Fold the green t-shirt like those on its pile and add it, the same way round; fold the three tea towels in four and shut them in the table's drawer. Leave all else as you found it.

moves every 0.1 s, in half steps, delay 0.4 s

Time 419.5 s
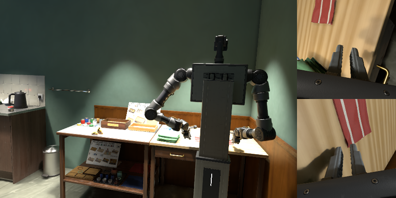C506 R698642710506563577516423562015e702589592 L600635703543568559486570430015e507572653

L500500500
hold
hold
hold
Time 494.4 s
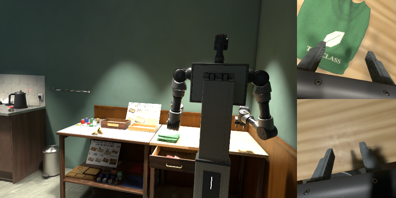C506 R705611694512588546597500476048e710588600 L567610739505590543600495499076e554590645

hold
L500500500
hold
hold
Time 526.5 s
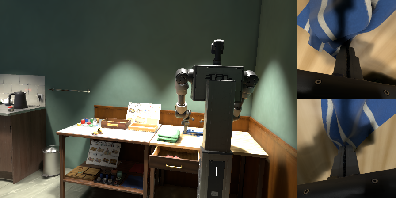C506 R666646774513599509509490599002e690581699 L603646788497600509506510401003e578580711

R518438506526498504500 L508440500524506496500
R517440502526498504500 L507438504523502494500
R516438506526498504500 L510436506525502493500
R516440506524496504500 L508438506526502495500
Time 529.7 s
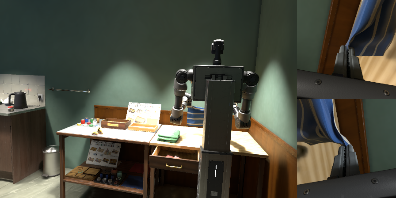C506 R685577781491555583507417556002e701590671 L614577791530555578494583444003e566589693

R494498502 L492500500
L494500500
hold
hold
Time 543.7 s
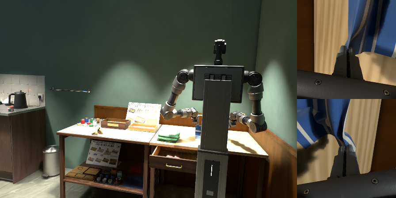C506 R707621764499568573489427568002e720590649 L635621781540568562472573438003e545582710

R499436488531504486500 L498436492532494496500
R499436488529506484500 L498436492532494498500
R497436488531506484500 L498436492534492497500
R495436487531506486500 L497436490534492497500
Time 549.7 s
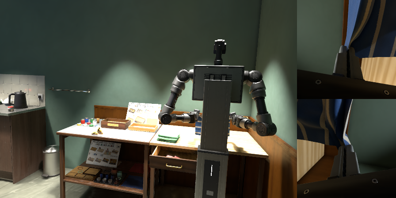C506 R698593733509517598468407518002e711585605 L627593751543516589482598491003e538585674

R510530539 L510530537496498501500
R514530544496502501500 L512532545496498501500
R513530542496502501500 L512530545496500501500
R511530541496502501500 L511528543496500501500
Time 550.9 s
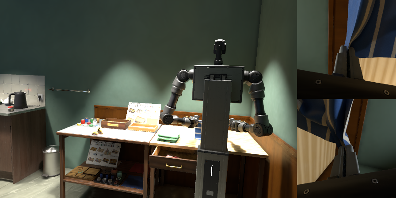C506 R702611745510524597471408526002e711588616 L630611763542523588480597484003e542587682

R513528542494502500500 L511528543494500502500
R511528543494502500500 L511528543494498502500
R511528543496502501500 L511528543494498502500
R511528543496502501500 L509528541497498503500
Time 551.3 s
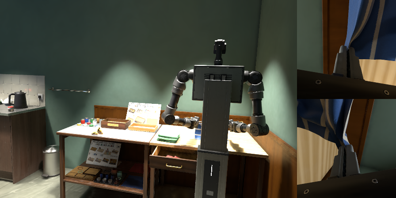C506 R704617754512527596471409529002e710590625 L632617772541527587479596480003e546588688

R511528543496504499500 L509528543497498503500
R511528541494502500500 L511528541494498502500
R508522531496502501500 L509522533
R506516521 L506516521
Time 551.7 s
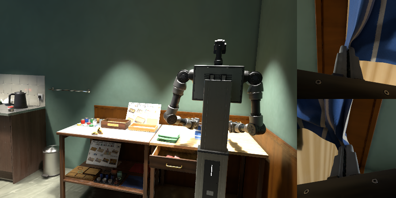C506 R706623763513530594472410533002e709592635 L635623781540530587479595477003e551588694

R503508510498500501500 L501508510
hold
L500498500
hold
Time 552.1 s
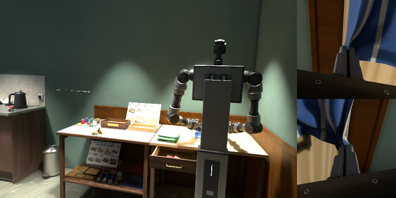C506 R708629770515533593473411536002e709592644 L637629789538533586478594474003e557588699

R500500500
L500500500499500502500
R499500496495502503500 L499500496494500502500
R498500492490504509500 L498500492488498501500
R497498488483506515500 L496500486480498501500e483496506
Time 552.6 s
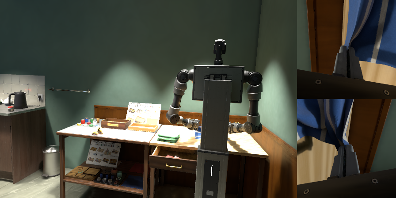C506 R708629771515533593473411536002e709592646 L637629789538533586478594474003e558588700

R498498486478508518500 L495500483473498501500
R496500485475510521500 L495500481469498502500
R495500483473510524500 L495500481468498502500
R497502480473512524500 L494500479470496504500
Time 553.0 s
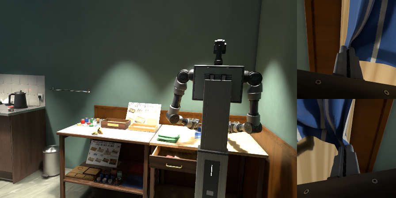C506 R708629770515537592476411540002e708592645 L637629789538537585477593470003e557588700

R497506480475512521500 L496504478472494503500
R497508482476514519500 L496508476470492504500
R497510482476516519500 L496510476470492506500
R497512480476518519500 L496512478472492505500
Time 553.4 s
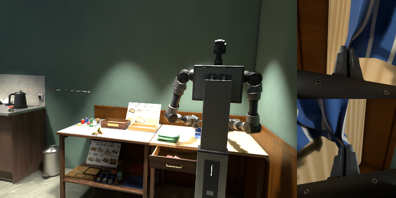C506 R707629767514554583492417555002e707592645 L636629785536554576477584451003e553587702

R496512478474518519500 L498514478472492505500
R497514480474518517500 L498514476472492505500
R497516480473518515500 L498514476471490508500
R497518480472518513500 L496518476471490508500
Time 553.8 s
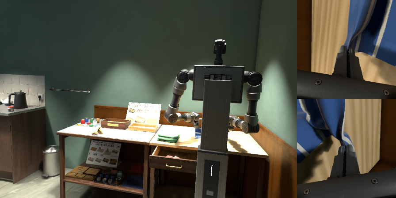C506 R707631763512569571509428569002e703592647 L635630780530569565477572434003e554587702

R499520480471518510500 L494520477470490510500
R497522480471518510500 L494522477470490510500
R497520480471518510500 L496520478471490510500
R497516482475516509500 L497518480475490509500
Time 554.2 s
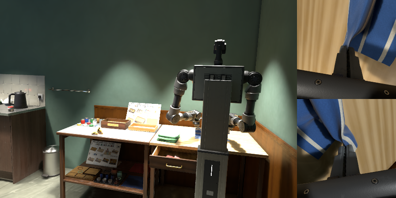C506 R706634759511582556527444578002e699592651 L634633775524582552479556420003e559589700

R498512486481512505500 L496512486481492507500
R498506492488506503500 L498506492
L499502498497500503500
hold
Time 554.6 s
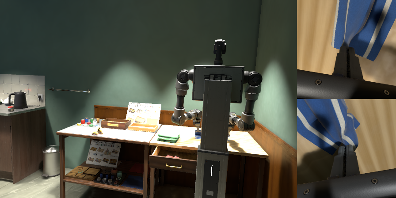C506 R705638755510592537541463583002e701591658 L633638771515593535482537409003e571591695

L500498500500500500500
hold
hold
hold
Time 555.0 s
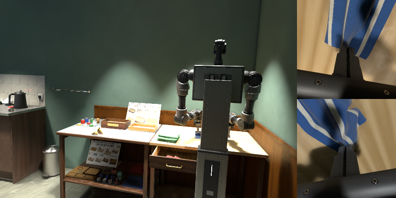C506 R705639753509596527547472584002e702590662 L633640769511596527484528405003e576591695

hold
hold
hold
hold
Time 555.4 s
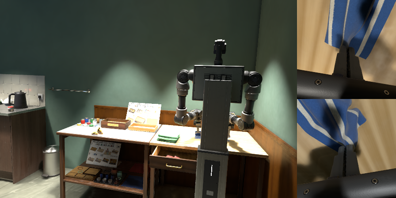C506 R705639753509596528547471584002e702590662 L633639769511596527484528405003e576591695

R502494508502498499500 L502494508502500499500
R505486517506496498500 L505486517505500497500
R507476527510496497500 L507476527509502496500
R509470533512494499500 L508470531511502495500
R510466537514494498500 L507466533513502495500
R510468537514494496500e488496516 L508468537513502495500
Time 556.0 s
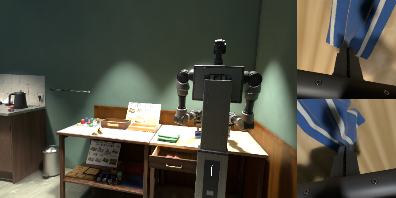C506 R705639754509595529546470584002e702590662 L633638770511595528484530406003e576591696

R511478541514494496500e484496519 L509478541513504495500
R512490545514492496500e480494520 L512490545514504496500
R513498548513490495500e482494519 L510498547514504496500
R512502546513490495500 L511500549512504497500
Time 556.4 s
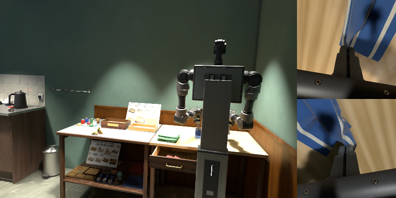C506 R707632761509592537542463583002e701590664 L635632776515592535484538409003e575590698

R510512539510494497500 L510512539510504497500
R507520527 L508522529
R503524510500500500500 L502526508500500500500
R497524490494504502500 L497522490492498502500
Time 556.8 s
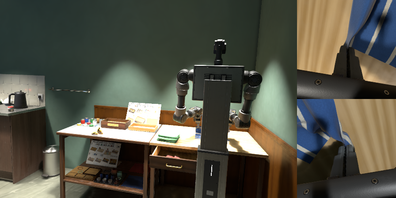C506 R710631770509588546536454581002e698588668 L637630786519588543483546413003e574588704

R494518470486508504500 L492516469486496504500
R490512455481512505500 L489512457483494505500
R489510451481512505500 L489512451481494505500
R487514452483510505500 L487516452481496507500
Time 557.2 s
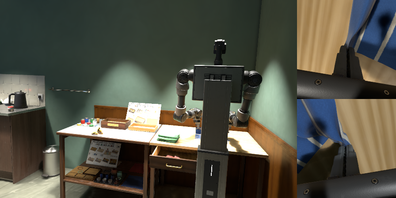C506 R711635775509587548534452581002e695587672 L638635790520587545482548414003e575587708

R490518453483508505500 L488518454483496506500
R488518455483506505500 L488518455485496506500
R490514463486504502500 L490514463487498505500
R493510473490504501500 L493510475491498504500
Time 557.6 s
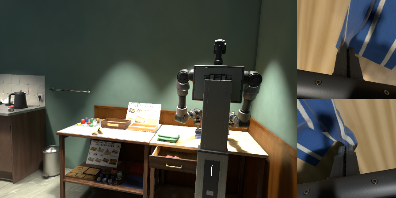C506 R709638766509593536542463583002e697588670 L636638782515593534484537408003e578589704

R496506486 L496506486
L498502494
hold
hold
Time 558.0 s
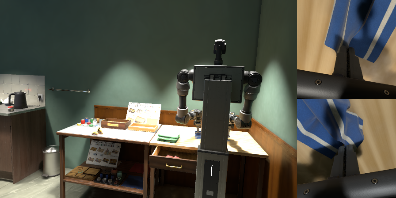C506 R706641758509596526546473585002e699589667 L634641774511596526484527405003e579590699

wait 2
R499500498 L499500498498500501500
R498498492496500501500 L498500492494500502500
R498498484492500502500 L496498485493500504500
R497496480490502503500 L497496480491500504500
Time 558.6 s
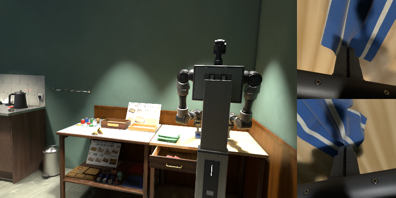C506 R706641757509596525546474585002e700589667 L633641772510596525485526405003e579590698

R494500479490502503500 L495500483491500504500
R497514488490500501500 L497516490491500504500
R500530500492500500500 L501530502
R503532512 L503532512497500503500
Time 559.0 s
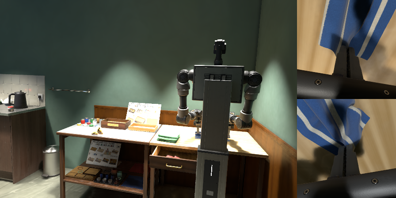C506 R706641755508597522547477585002e700589667 L633641770509597521484522404003e580590698

R505524517498500501500 L502526516497500503500
R505520517498500501500 L502520516
R506518515498500501510 L504516514498500501510
R502510508498500501507 L502510508500500500507
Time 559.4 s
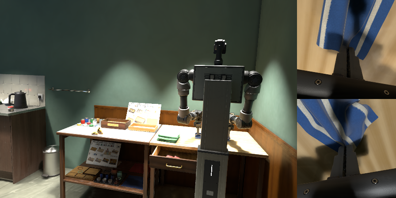C506 R705645753507599516547483586002e700589668 L633645769506599516484517403003e582590698

R501500502500500500513 L501502504500500500514
L500496500
R499498496500500500516 L499496498500500500511
R499496498 L499496496
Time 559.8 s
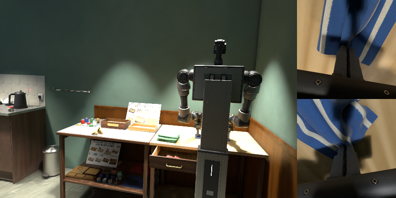C506 R706649756507599514547484587010e698587672 L633649772505599514484515402005e584588702

R499496498500500500508 L499496498500500500508
R499496498 L499496498
R499492498502500499509 L499492498502500499508
R498470494506498498500 L498470492506500498500
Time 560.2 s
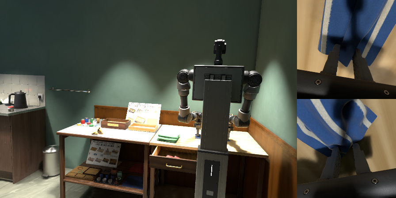C506 R706649756507599514547484587025e698587672 L633649772505599514484515402025e584588703

R497446488508496498508 L497446488508500498508
R496432485510494499500 L496432486509500496500
R496436486510496499500 L496436486511500495500
R498460492508498500500 L498460492
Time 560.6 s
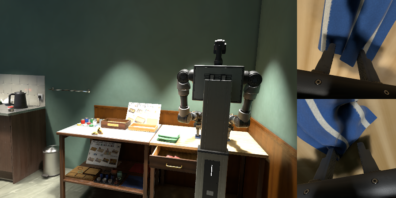C506 R706647756507599515547483587042e698587672 L633647772505599515484516403041e584589702

R499484498 L499486498
hold
hold
hold
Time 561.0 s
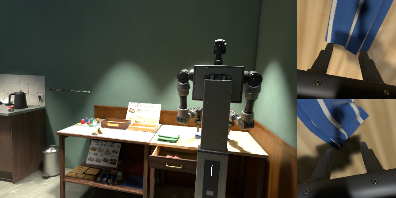C506 R705635753507597522544477587050e704589666 L633635769508597521484523404049e581590697

R500504506498494499500 L501502504498502501500
R498506515496486499500 L503506510496502501500
R496510524491478498500 L505510519494502502500
R495514530489474499500 L506512523493504504500
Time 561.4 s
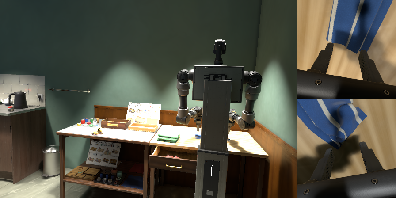C506 R705633753507597523544476586050e705589665 L633634769508597522484523404049e580590697

R495514535489474499500 L507514525491504504500
R496514532489472499497 L507514525491504504497
R495512530491472498500 L506512523491502504500
R495512530491472498500 L504512524491502504500
